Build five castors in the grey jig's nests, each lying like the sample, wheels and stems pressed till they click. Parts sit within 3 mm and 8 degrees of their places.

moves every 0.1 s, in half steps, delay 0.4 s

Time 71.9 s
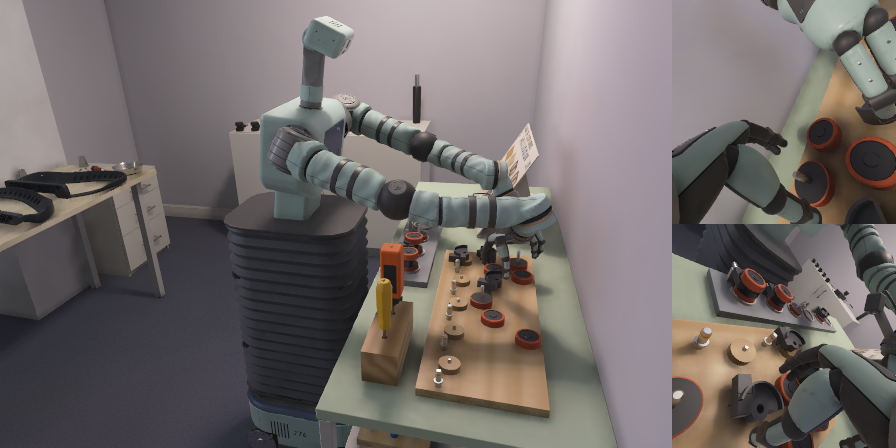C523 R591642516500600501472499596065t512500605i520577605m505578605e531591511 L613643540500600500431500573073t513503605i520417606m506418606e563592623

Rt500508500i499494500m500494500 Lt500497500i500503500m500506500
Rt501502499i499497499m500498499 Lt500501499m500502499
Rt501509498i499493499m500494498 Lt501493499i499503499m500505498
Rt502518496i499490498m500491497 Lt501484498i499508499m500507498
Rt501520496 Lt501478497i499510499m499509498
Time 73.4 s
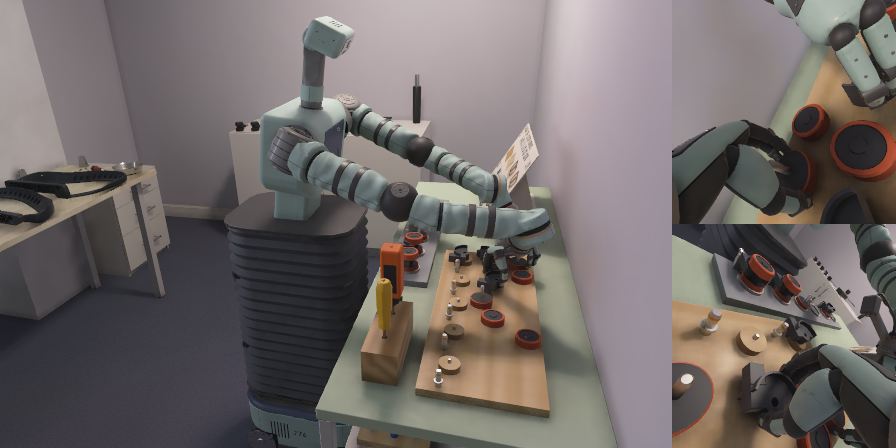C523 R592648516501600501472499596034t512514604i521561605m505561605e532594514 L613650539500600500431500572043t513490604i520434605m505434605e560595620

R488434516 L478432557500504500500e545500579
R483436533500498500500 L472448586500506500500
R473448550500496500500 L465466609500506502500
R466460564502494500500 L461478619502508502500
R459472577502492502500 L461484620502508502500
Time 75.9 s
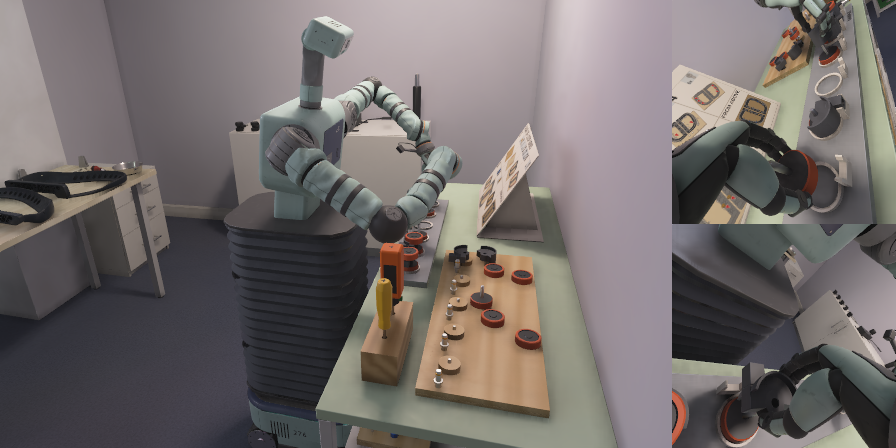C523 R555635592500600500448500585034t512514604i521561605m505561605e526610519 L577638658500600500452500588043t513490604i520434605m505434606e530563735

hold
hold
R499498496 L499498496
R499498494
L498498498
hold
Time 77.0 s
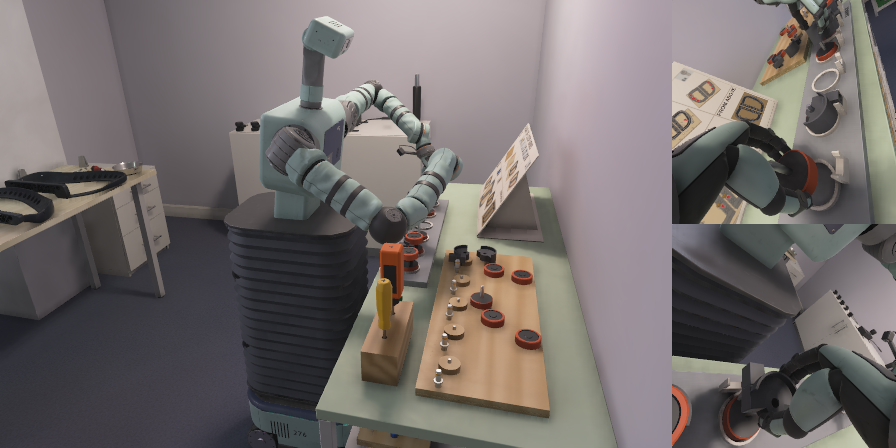C523 R555636592500600500448500585034t512514604i521561605m505561605e526611519 L577640658500600500452499588043t513490604i520434605m505434606e530566735

R498512500e496514509 L496526499
R498514500 L496522499
R496518497 L496516499
R496520497 L498510500
R498518500 L498508500t500478496m500511497
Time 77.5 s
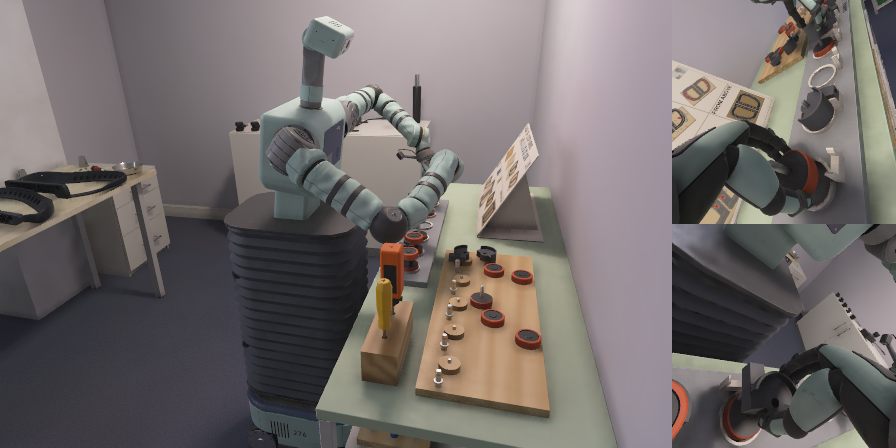C523 R555638592499600500446499584034t512514604i521561605m505561605e526611520 L577644658500600501452500588043t513490604i520434605m505434606e530571735

R498516500
R498514500
L496496497
hold
R496498497
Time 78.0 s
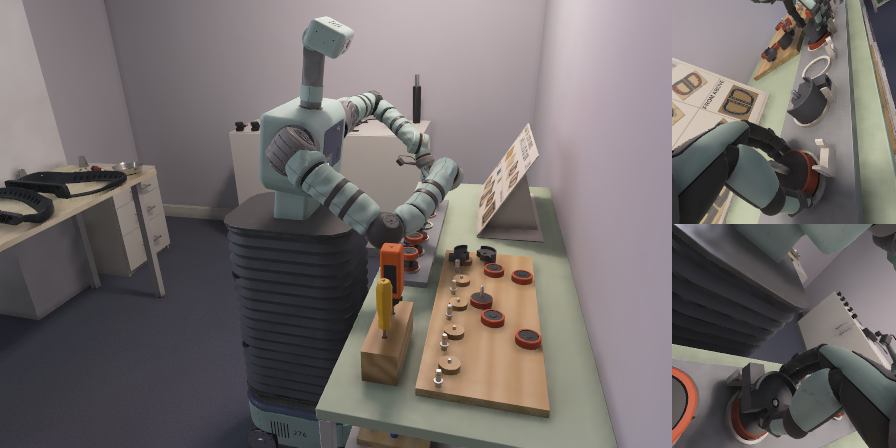C523 R555643592499600500446499584034t512514604i521561605m505561605e524615521 L577649658500600501452500588043t512490604i520434605m505434605e530577735

hold
Rt502516497i498491498m500493498 L498498500t501484498i499508499m500509498
R498500500500500502500t501505500i499497500m500497500 L498500500t500494500i500503500m500503500e498514500
R498502500t500499500i500501500m500501500 L498502500t500501500i500499500m500499500
R498502498498500500500t500499500i501501500m500501500 L498502500t500501500
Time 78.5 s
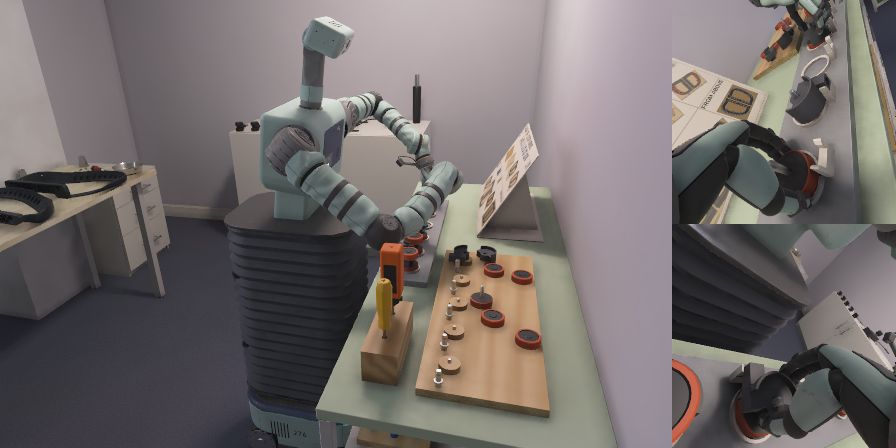C523 R555646592499600500446499584034t512514604i521561605m505561605e523617522 L576649658500600501452500588043t512490604i520434605m505434605e530577735

Rt500499500i501502500m500502500 Lt500501500i500498500m500497500
R498498498500500500500t500498500i500502500m500502500 Lt500501500i500497500
R498496500t500495500i500506500m500507500 L498498500t500504500i500494500m500492501
R498488500t500491500i500511500m500512500 L498488500t501510499i500490500m500485500
R498476498t500487500i500515500m500516500 L498474500t501507500m500484500
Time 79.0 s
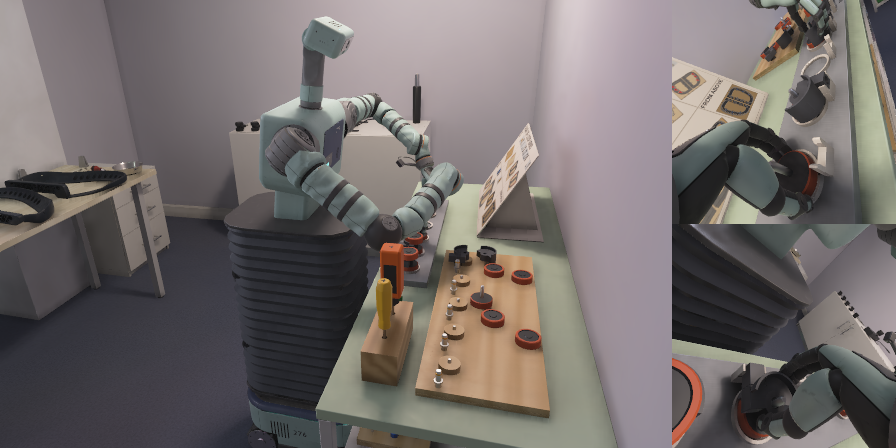C523 R555647592498600499446500584038t512512604i520562605m505562605e523617522 L576650658501600500452500588047t512492605i520433605m505434605e530579736

R506456489t500489500i499514500m500514500 L497448493m500493500
R521442480500502500500 L498428481500498500500m500501500
R543448460500506500500 L498432451500496500500t500499500
R565460442500508500500e517462489 L500446420500492500500
R578472430500508500500 L503462398500490500500
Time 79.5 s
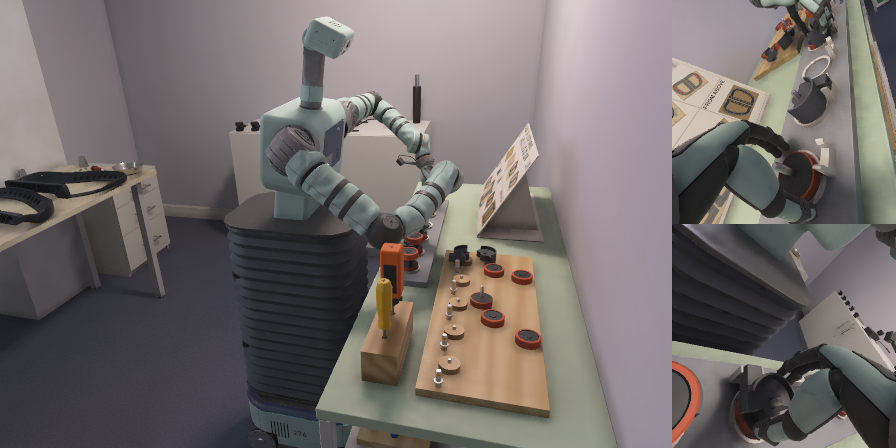C523 R555644592498600499446500584059t512503605i521574606m505574606e524615521 L577648658500600501452500588066t512500604i520423605m505420605e530576736

R579480423500510498500 L503474386500490500500
R568484410500510498500 L503482380500490500500
R552490398498510498500 L501486378498488500500
R537494391498512498500 L499490377498488498500
R528496387498512498500 L501494380498488498500
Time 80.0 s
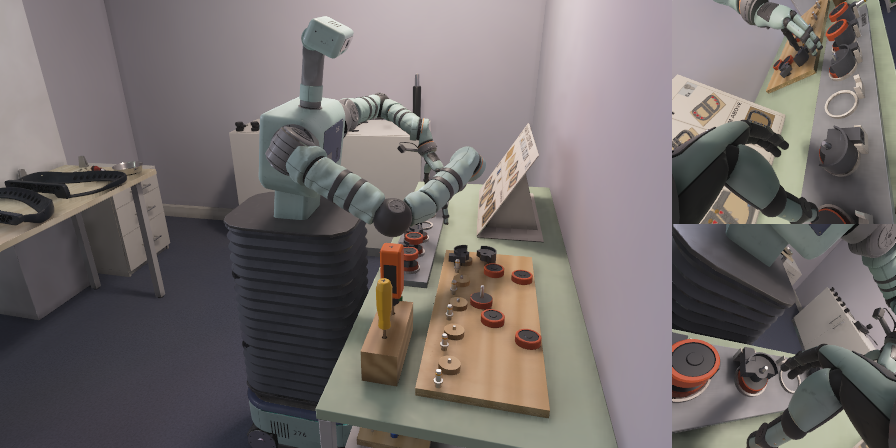C523 R569633580497600499450499587074t512496604i520583606m505583606e529604517 L577633642500600501448499585066t513500604i520422605m505421605e540581730

R526496385500512498500 L501496380498488500500
R526498385500512498500 L503498380500488500500
R521502388498512500500 L502500382500488500500e531522370
R511504390498512500500 L502502382498488500500
R490510392498510498500 L502508382496488499500
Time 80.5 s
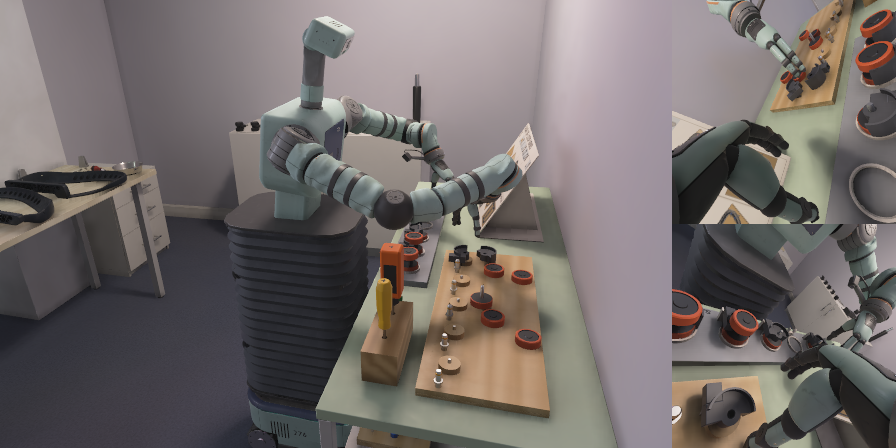C523 R583631552498600500460499592074t512496604i520583606m505583606e528597510 L578630609500600501439500579066t513500604i520422605m505421605e564599700

R473518394498510498500 L501514386498488500500
R462522398498510500500 L502520390498488500500
R462520406498508500500 L503522398498490500500
R470516430498506500500 L503518425498492500500
R480508459 L504512454496494499500
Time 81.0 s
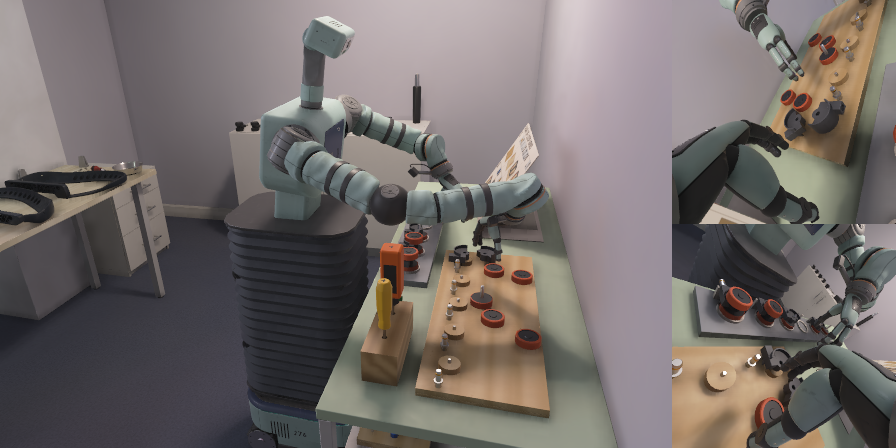C523 R587632520499600501470499595074t512496604i520583606m505583606e525592504 L578632575500600501431499572066t513500604i520422605m505421605e572604664

R489500485498502502500 L504506482
R496496501
hold
L499498504500500500500
hold
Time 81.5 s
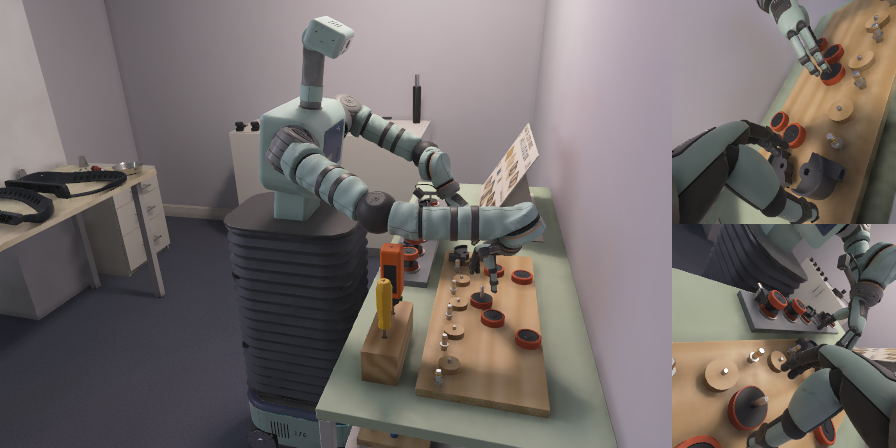C523 R579638498500600501477499597074t512496604i520583606m505583606e518592497 L579636550500600501425500566066t513500604i520422605m505421605e567604640

hold
L499496504
R499494506 L501496506
R498494508 L501496506
hold
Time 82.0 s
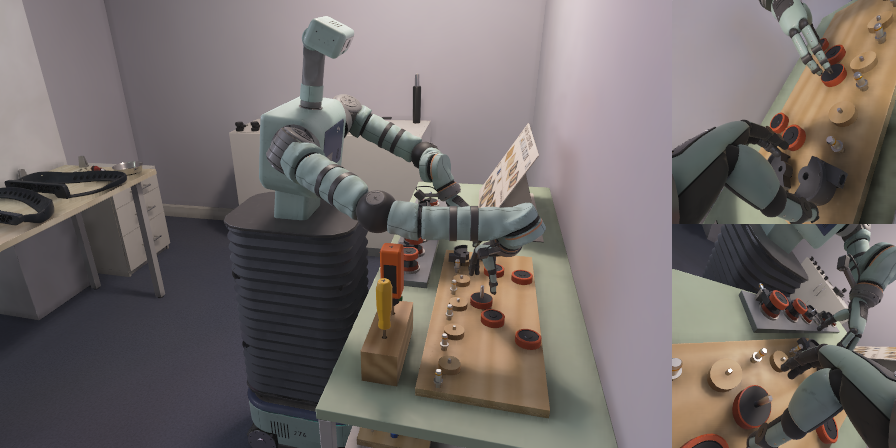C523 R579638498499600500477500597074t512496604i520583606m505583606e518592497 L579637550500600500425500566066t513500604i520422605m505421605e567604640

L499496504
hold
R497496504
R497506504500500498500t501504500i500497500m500497500 L499506504t500496500i500504500m500504500
R495534505t501509500i500491500m500491500 L497532504t500490500i500509500m500509500
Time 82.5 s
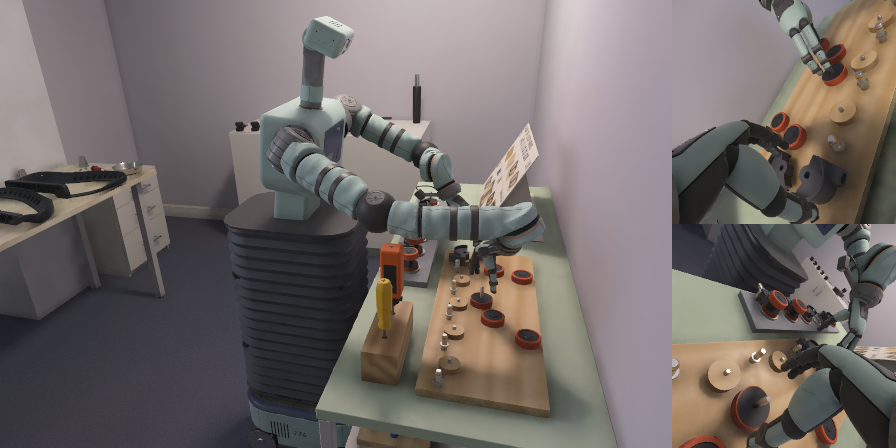C523 R579638498499600500477500597074t512496604i520583606m505583606e518592497 L579637551500600500425500566066t513500604i520422605m505421605e567604640

R495556505500498498500t500511500i500489500m500489500 L498550502500498502500t500488500i500512500m500512500
R497550504t500511500i500490500m500489500 L500542502t500489500i500512500m500512500
R498530502t500511500i500489500m500488500 L500526502t500489500i500511500m500512500
R497510504t500502500i500499500m500499500 L497512504t500498500i500501500m500501500
Rt500508499i500497499m500497499 Lt501492499i499503499m500502499
Rt501517498i499494499m500494498 Lt501484497i499507499m500505498
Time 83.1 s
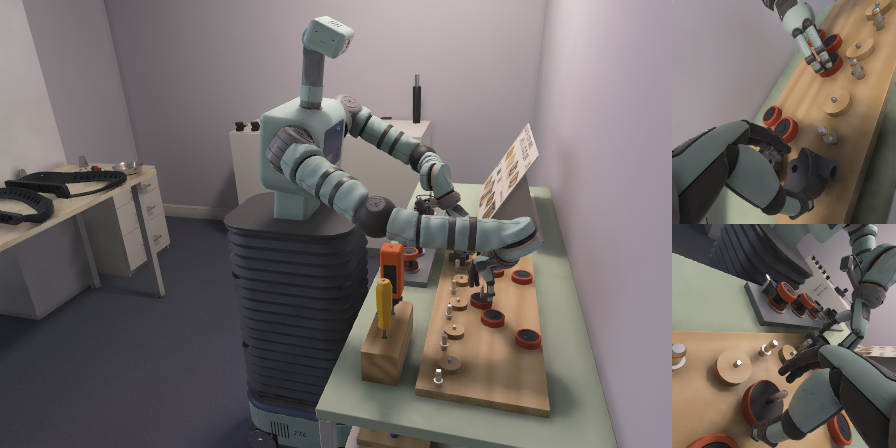C523 R579647499500600501476499597056t513505605i520573606m505573606e518596498 L579645551499600500424499565046t513490605i520432605m505431605e566607641

Rt501520497i499491499m500491498 Lt501482496i499510498m500508497
Lt501481495i499513497m500510497
Rt501520496i499488499m500488498 Li498512498
L498496500t501487498i498509499m500507499
hold
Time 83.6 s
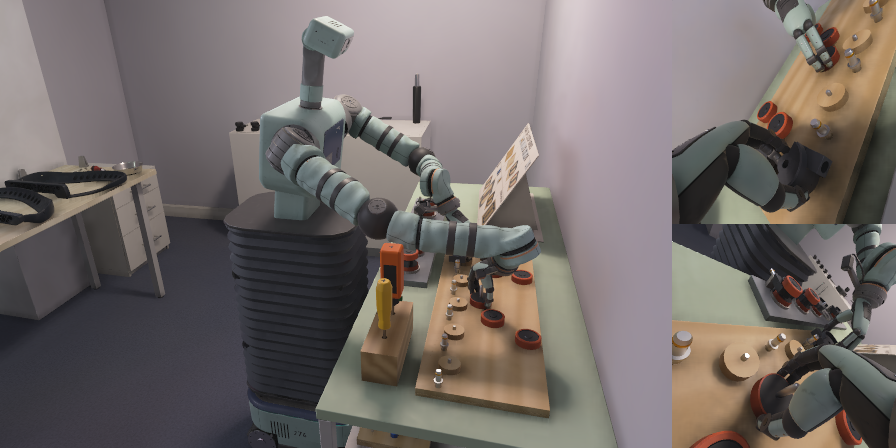C523 R579650498501600501476500597044t513512605i520569605m505568605e519598500 L579647551499600500424500565034t513484604i520436605m505437605e565609641

hold
hold
R497488504 L500490502
R497476504 L499480504
R499448506 L499456506
R501426515 L504434511
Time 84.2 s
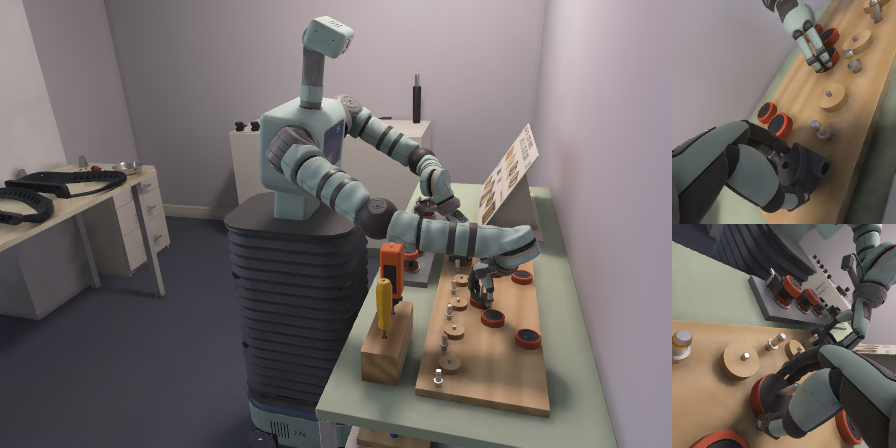C523 R579650498501600501476500597043t513512605i520568605m505567605e519598500 L579647551499600500424500565034t512485605i520438605m505438605e565609641

R512428541 L516432532
R526442573 L529442557
R539458598 L544458581t502483496e528480571
R542472611 L553472597t502481495i499510498m500507498
R535480618 L550480604500500500500t503479495i499511498m500508498
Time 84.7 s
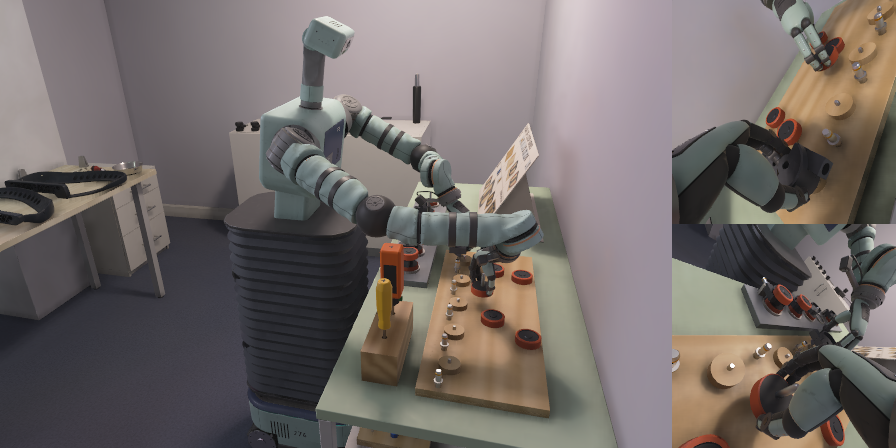C523 R579640499501600500476500597043t513512605i520567605m505567605e518594497 L580639551499600500424500565034t512485605i520438605m505439605e567606641

R522484619 L539484606
R504488619 L520490610t502480495m501509497
R489492620 L505494613i498511497
R481496623 L496496616
R478498624 L494498617
